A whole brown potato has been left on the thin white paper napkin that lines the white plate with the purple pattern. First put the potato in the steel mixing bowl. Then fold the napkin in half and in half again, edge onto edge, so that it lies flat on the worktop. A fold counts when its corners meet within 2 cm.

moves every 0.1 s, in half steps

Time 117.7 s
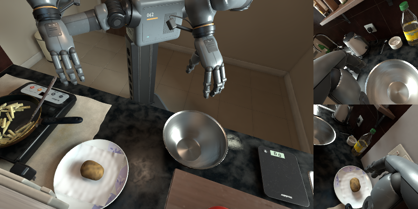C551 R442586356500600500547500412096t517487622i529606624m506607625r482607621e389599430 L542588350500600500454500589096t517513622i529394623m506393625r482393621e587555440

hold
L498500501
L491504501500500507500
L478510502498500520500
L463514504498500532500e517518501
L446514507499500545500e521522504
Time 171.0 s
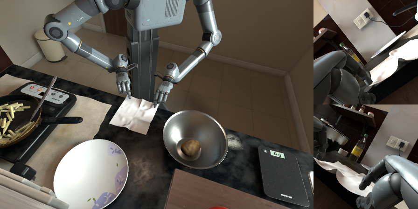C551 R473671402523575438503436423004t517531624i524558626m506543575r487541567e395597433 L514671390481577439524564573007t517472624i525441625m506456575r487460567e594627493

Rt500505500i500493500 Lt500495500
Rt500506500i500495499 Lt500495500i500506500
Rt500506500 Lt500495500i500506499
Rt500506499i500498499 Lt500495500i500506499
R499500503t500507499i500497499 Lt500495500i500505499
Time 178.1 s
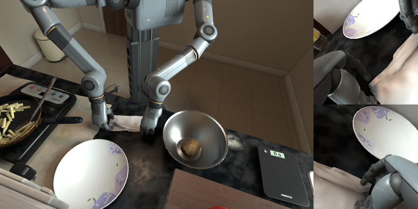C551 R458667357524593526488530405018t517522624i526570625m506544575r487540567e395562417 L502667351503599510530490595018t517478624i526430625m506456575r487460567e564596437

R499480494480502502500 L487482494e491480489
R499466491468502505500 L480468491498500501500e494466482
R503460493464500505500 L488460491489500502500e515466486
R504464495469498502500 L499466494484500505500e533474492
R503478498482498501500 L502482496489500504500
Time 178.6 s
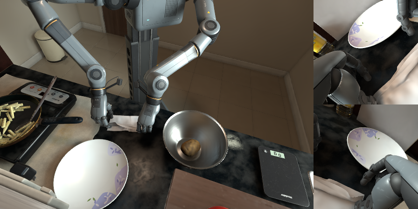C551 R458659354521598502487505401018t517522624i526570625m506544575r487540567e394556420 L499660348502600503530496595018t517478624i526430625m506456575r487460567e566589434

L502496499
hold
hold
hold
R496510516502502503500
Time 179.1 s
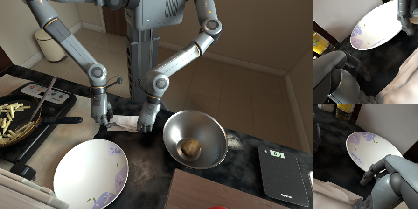C551 R458659354520598500487502401018t517522624i526570625m506544575r487540567e394556420 L499659348501600502530498595018t517478624i526430625m506456575r487460567e567589434

R494524529501504506500
R496536525
R498540513501502502500
R499536505
R499528503
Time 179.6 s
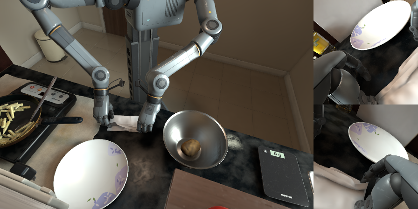C551 R457667358517598500485503401018t517522624i526570625m506544575r487540567e392565422 L499659348501600502530498595018t517478624i526430625m506456575r487460567e567589434

R499522503
R501516502
R500508500
hold
R500506500
hold
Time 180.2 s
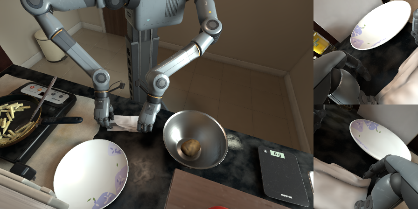C551 R457670359517598500485503401018t517522624i526570625m506544575r487540567e392569423 L499659348501600502530498595018t517478624i526430625m506456575r487460567e567589434

Rt499492500
Rt497478499
Rt497477499
hold
Rt498491499
Rt500502500
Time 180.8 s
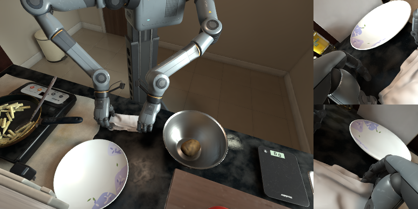C551 R457670359517598500485502401040t514500623i526569625m506544575r487540567e392569423 L499659348501600502530498595018t517478624i526430625m506456575r487460567e567589434

Rt500506500
Rt501507501
hold
hold
hold
hold
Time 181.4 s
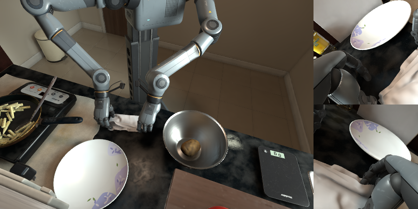C551 R457670359517598500485502401034t514506624i526569625m506544575r487540567e392569423 L499659348501600502530498595018t517478624i526430625m506456575r487460567e567589434

R500486500t503502500i500498500 L512492521495500508500t500502500i500498500
R501464497t503508500i500496500 L526484543488502514500t500506500i500494500
R505444497t502511500i499495500 L542478566483502522500
R509438504497498502500t501512500i500495500 L549474583480502526500
R514456515489494509500t500513500i499495500 L545482592477502528500
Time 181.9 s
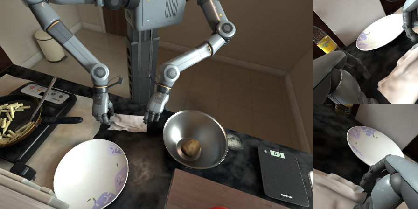C551 R458660358517599499485502401022t517516624i525565625m506544575r487540567e393557421 L506655360487599490530514594026t517483624i526424625m506456575r487460567e589596445

R514480524482492513500t500512500 L536496592477502528500
R515492529479492515500t500512500 L526514591476504526500
R516496530477490516500t500505499i499494499r500500499e492542510 L517526588475506524500
R518500526479490515500t502515495i499483493m500500497r500500497e490548511 L513536588472506524500
R515506521482492513500t500503500i500501500m500501500r500500499e492552510 L513542588472504524500
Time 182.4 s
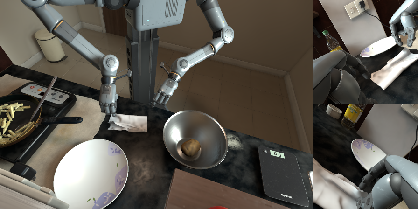C551 R462657365504598481495482402003t517531623i524556623m506544575r487540566e392563423 L512658383464588469528542586027t517484624i526424625m506456575r487460567e602617480

R509516515488496507500t501507499i500496499m500500499 L512544583476504522500
R506526510t499494502i501510504m500500502r500500502 L510542580476504519500
R501534506t499500500i500501500m500500501r500500501 L506538569480504517500
R498538501t499497501i500506501 L507534554484502512500e390526617
R500534500 L506522534491500508500e424510568
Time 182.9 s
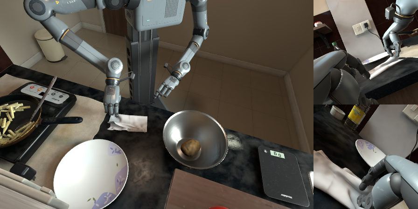C551 R463664367501597476497476403001t517533623i524558624m506544575r487540567e391576426 L514667402449573454522563575027t517484624i526424625m506456575r487460567e579633520

R502526499i500503501
R502516499 L501504502
R502512499 L500500500
R500510500
hold
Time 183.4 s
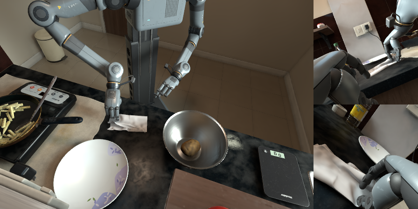C551 R464669367501597476497476403004t517532623i525561625m506544575r487540567e391581427 L515668404448571453521564574027t517484624i526424625m506456575r487460567e575634524

R498502501
hold
hold
Ri500502500m500498499r500498500
Ri500506500m500498503r500500505
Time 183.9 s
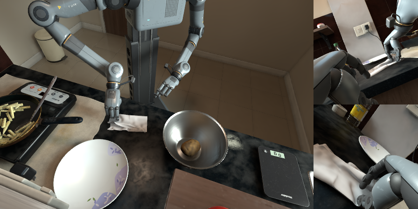C551 R463669367501597476497476403003t517533623i525562625m506543575r487540567e391580427 L514668404448571453521564574027t517484624i526424625m506456575r487460567e575634524

Ri501511502m500502507r500501507
Ri501513502m500503507r500502507
Ri501513501m500503507r500502507
Ri501513501m500504507r500503507
Ri501513500m500504507r500503507
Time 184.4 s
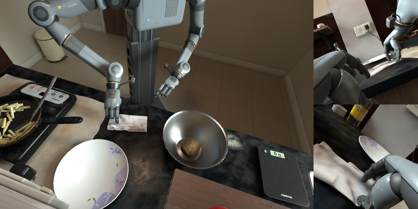C551 R463669367501597476497476403015t517533623i527581627m506547586r487542578e391580427 L514668404448571453521564574027t517484624i526424625m506456575r487460567e575634524

Ri501513499m500504507r500503507
Ri501513498m500505507r500504507
Ri501513498m500505507r500504507
Ri501508499m500506507r500505507
Ri500505499m500506507r500505507
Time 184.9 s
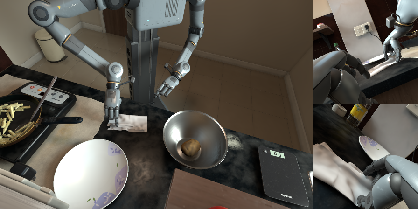C551 R463669367501597476497476403027t517533623i528598625m506554597r487548589e391580427 L514668404448571453521564574027t517484624i526424625m506456575r487460567e575634524

Ri500504499m500507506r500506506
Rm500507506r500506506
Rm500508506r500507506
Ri500502500m500508505r499507506
Rm500509505r499508505
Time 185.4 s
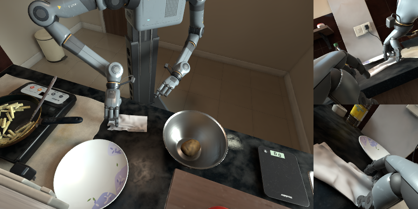C551 R463669367501597476497476403035t517533623i529603624m506566606r486558599e391580427 L514668404448571453521564574027t517484624i526424625m506456575r487460567e575634524

Ri500502500m500509505r499508505
Ri500503499m500510504r499509505
Ri500504498m500510504r499509504
Ri500505498m500510503r499509504
Ri500502500m500510503r499508503
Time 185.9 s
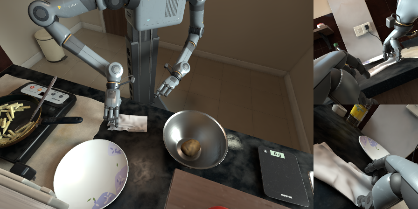C551 R463669367501597476497476403045t517533623i529608622m506581612r485571605e391580427 L514668404448571453521564574027t517484624i526424625m506456575r487460567e575634524

Ri500498501m500508503r500506503
Ri500499500m500506502r500504503
Ri500502499m500504502r500503503
Ri500502499m500503502r500503503
Ri500499501m500503502r500503503
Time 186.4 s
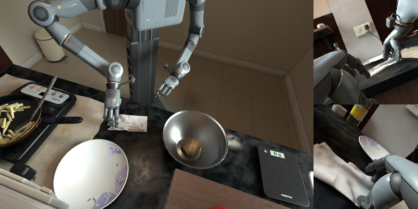C551 R463669367501597476497476403050t517533623i529608622m506589616r484578610e391580427 L514668404448571453521564574027t517484624i526424625m506456575r487460567e575634524

Ri500498501m500503502r500503503
Ri500499500m500503502r500503502
Ri500502499m500503502r500503502
Rm500503502r500503502
Rm500503502r500503502
Rm500503502r500503502
Rm500503502r500503502
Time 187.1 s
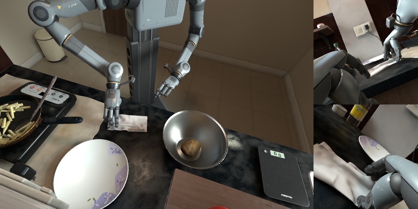C551 R463669367501597476497476403052t517533623i529606623m506596620r484585615e391580427 L514668404448571453521564574027t517484624i526424625m506456575r487460567e575634524

Rm500504502r500503502
Rm500504501r500504502
Rm500504501r500504502
Rm500504501r500504501
Rm500504501r500504501
Rm500504501r500504501
R500502500503500501500m500504501r500504501
R500504496514500501500m500504501r500504501
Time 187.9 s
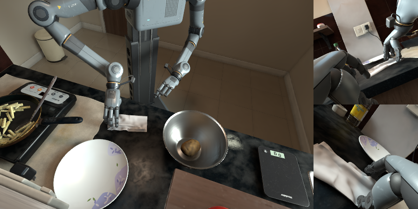C551 R463669367501597477497477403057t517533623i529607623m506605623r483593619e391580427 L514668404448571453521564574027t517484624i526424625m506456575r487460567e575634524

R500504493526500501500m500504501r500504501
R499504491531500500500m500504501r500504501
R500504493528500500500r500504501
R500504496522500498500m500501500r500504501
R499504498516500500500r500504500
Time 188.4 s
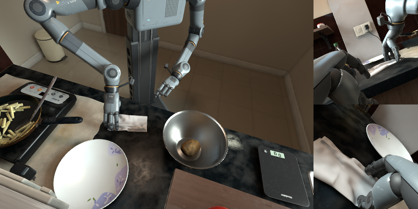C551 R463670366502600501497501400059t517533623i529607623m506611624r483600620e393574422 L514668404448571453521564574027t517484624i526424625m506456575r487460567e575634524

R499502498509500499500r500504500
Rr500504500
Rr500504500
Rr500504500
R500502500r500504500
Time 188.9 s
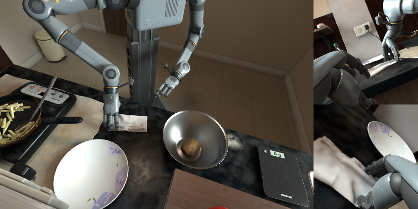C551 R463670366502600505497505400060t517532623i529607623m506611624r482607620e393573421 L514668404448571453521564574027t517484624i526424625m506456575r487460567e575634524

R500482500i500502499
R499462498
R501454497499494498500
R501460495496486498500
R502468492492478495500
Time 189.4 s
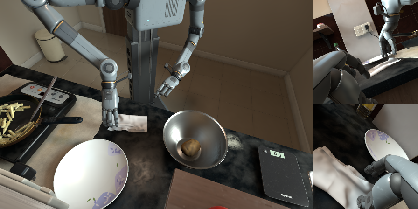C551 R464661365503600503504503400059t517532624i529606624m506610624r482610620e393562420 L514668404448571453521564574027t517484624i526424625m506456575r487460567e575634524

R503474489491470493500
R503480489491466493500
R504482491490466492500
R507486496490466492500
R512490500494464494500
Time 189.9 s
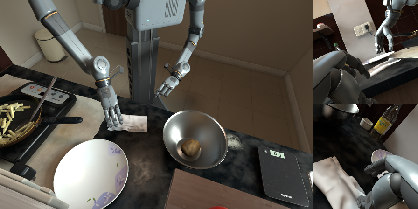C551 R465655363510599496535493407059t517532624i529606624m506610624r482610620e396548419 L514668404448571453521564574027t517484624i526424625m506456575r487460567e575634524

R511494503497464499500
R510494501500466504500
R510496501501466506500
R513496502501464506500
R515498505501464506500
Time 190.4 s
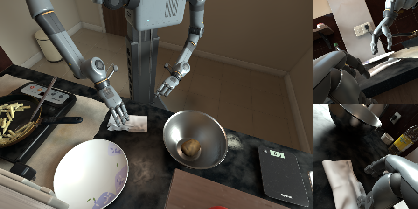C551 R468654364506600499564495424059t517532624i529606624m506610624r482610620e397546419 L514668404448571453521564574027t517484624i526424625m506456575r487460567e575634524

R516498504500466507500
R516498504500470507500
R516498504501472506500 Le498500501
R515498502501476506500
R511506507501476506500
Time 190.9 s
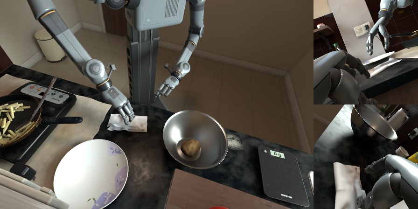C551 R472653364502600500581499442060t517532624i529606624m506610624r482610620e397547418 L515668404448572453521564574027t517484624i526424625m506456575r487460567e575633524

R505512513503480505500
hold
R500502500
R499500498498500501500
hold
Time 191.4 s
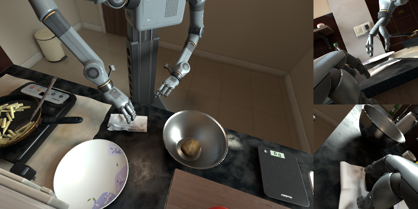C551 R472654366500600501585501447060t517532624i529606623m506610624r482610620e397548417 L514668404448571453521564574027t517484624i526424625m506456575r487460567e575634524

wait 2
Rt500499500
Rt500490502i500502499
Rt500475502m500499500r500499500
Rt500463500i500501500m500497500r500498500
Rt500464497i500501500
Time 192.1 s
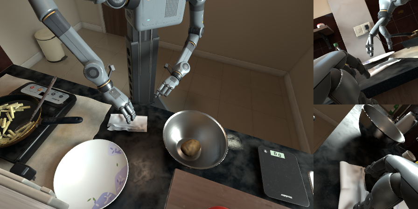C551 R472654365500600500585500447080t516511626i529605624m506609624r482609620e397548417 L514668404448571453521564574027t517484624i526424625m506456575r487460567e575634524

Rr500498501
hold
hold
hold
hold
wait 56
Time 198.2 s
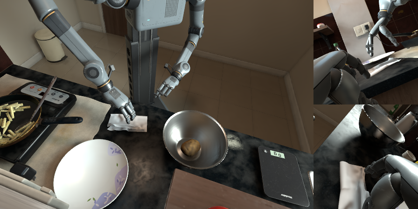C551 R472654365500600500585500447096t516488622i529605624m506608624r482607621e397548417 L514668404448571453521564574027t517484624i526424625m506456575r487460567e575634524

R509504499500492500500t500508502i500497501m500496501r500498500
R520510502500484500500t500510502i500495501m500491501r501492500
R528514504500476500500m500489500r501490500
R533518504499470498500i500496500m500496500r500496499
R538520505499468498500i500500499m500496500r500496500
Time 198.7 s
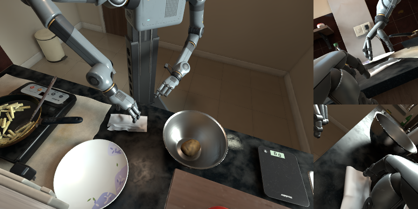C551 R479658366501600500594499465083t517498624i528595627m506598625r483598621e398553413 L514668404448572453521564574027t517484624i526424625m506456575r487460567e575634524

R536518506500468500500i500502498r500498500
R531516505500468500500i500503498
R526518505499470498500i500504498
R522526506499480498500i500504498
R515532502500490500500i501508498
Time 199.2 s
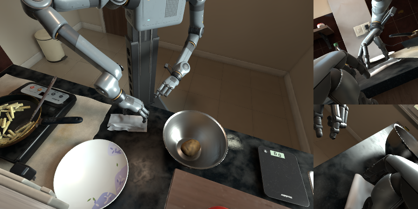C551 R486664367502600500599498488081t517498624i528594627m506596625r483596621e402561407 L514668404448572453521564574027t517484624i526424625m506456575r487460567e575634524

R507534503t500508501i501504499m500498500
R501530502t500500499i500503498m500500499
R500524500500500500500i500501499
R500516500t500496499i500502498m500501500
R499494498i500503498
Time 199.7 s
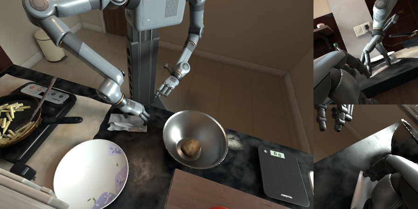C551 R487670368502600500599498489081t516498623i528594627m506596624r483596621e404566405 L514668404448572453521564574027t517484624i526424625m506456575r487460567e575634524

R496470498i500504498
R482466490i500504498
R467476484t500505501i501507498m500499500r500498500
R461496481t501500500m500500499r500500499
R464512482t500499500i500504498m500500499
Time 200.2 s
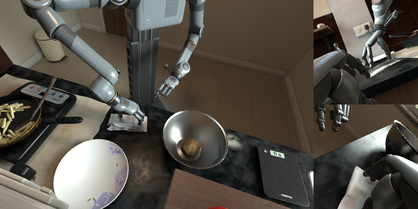C551 R480665364502600500599498489080t517500624i528596627m506596624r483595621e402561407 L514668404448571453521564574027t517484624i526424625m506456575r487460567e575634524

R479522489i500502498m500501500r500501500
R493526497
R500524500i500502498
R500520500t500501500m500499500
Rt501500500i500499500
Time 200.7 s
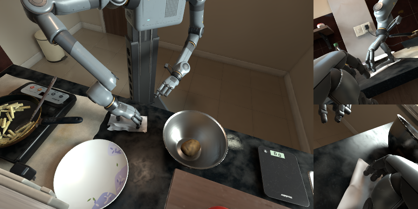C551 R478670363502600500599498489084t517497623i528597625m506596624r483596621e402564406 L514668404448571453521564574027t517484624i526424625m506456575r487460567e575634524

Rt500501500
R498506501
Rm500500501
hold
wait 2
R498506501503502501500
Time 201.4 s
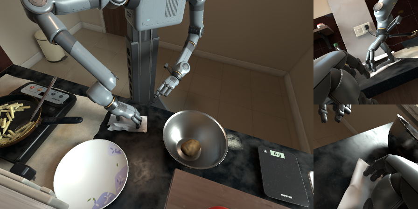C551 R478670363502600500599498489083t517497623i528596625m506596625r483596621e402564406 L514668404448571453521564574027t517484624i526424625m506456575r487460567e575634524

R500506500501514502500t500501501
R500506500501526502500
R500504500501530502500
R504504502500530500500
R505504504500532500500
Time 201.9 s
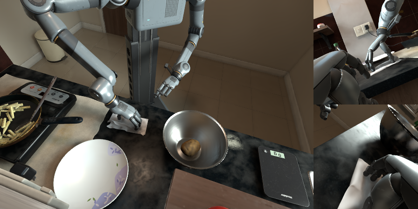C551 R479670363501600499595499469083t516497624i528596625m506597625r483596621e401564408 L515668404448571453521564574027t517484624i526424625m506456575r487460567e575634524

R506504506502534499500t501501500m500499500
R505504504500536500500
R504504502500538500500
R505504504500540500500
R505504504500540500500
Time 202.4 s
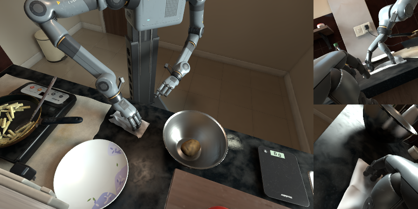C551 R481670364501600500580499440082t516498624i528596625m506596624r483596621e395576418 L514668404448571453521564574027t517484624i526424625m506456575r487460567e575634524

R505504504500540500500
R506502506500540500500t501501500
R507502508498540501500
R507502508498540501500t501501499
R508502509500540500500
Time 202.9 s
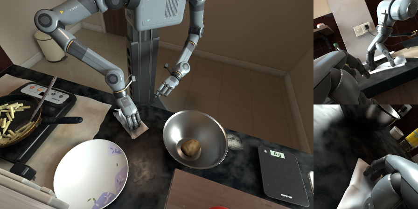C551 R482670366500600499554499416082t517498624i528596625m506596625r483596621e394590427 L514668404448571453521564574027t517484624i526424625m506456575r487460567e575634524

R510502508500540500500
R511502510500540500500t501500500
R509502511500538500500t501499500
R510502513500538500500
R510502513498538501500
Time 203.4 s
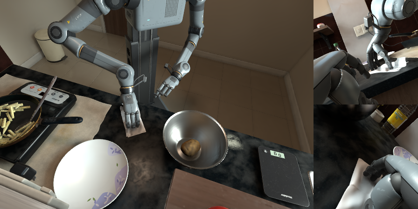C551 R485670368500600499520499402082t518498623i528596625m506596625r483596621e400605433 L514668404448572453521564574027t517484624i526424625m506456575r487460567e575634524

R510500513498538501500
R510500513500538500500t500500501e533542508
R513502513500536500500e535540505
R513502513500534500500
R511502514500534500500
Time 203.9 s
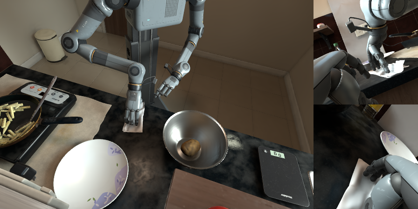C551 R488670372500600499486499401082t517497624i528596625m506596625r483596621e409617436 L514668404448571453521564574027t517484624i526424625m506456575r487460567e575634524

R511502514498534501500
R509502515498534501500
R509502515500532500500
R509498511493522504500
R507494508482508509500
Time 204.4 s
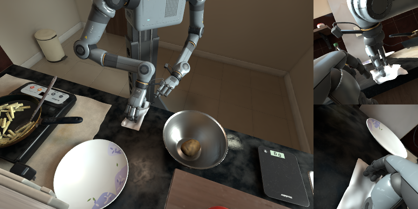C551 R490670375498600497459496409082t517498624i528596625m506596625r483596621e419626438 L514668404448571453521564574027t517484624i526424625m506456575r487460567e575634524

R503494505482502509500e500500493
hold
Rt500499500
R499502498
hold
Rt500499499
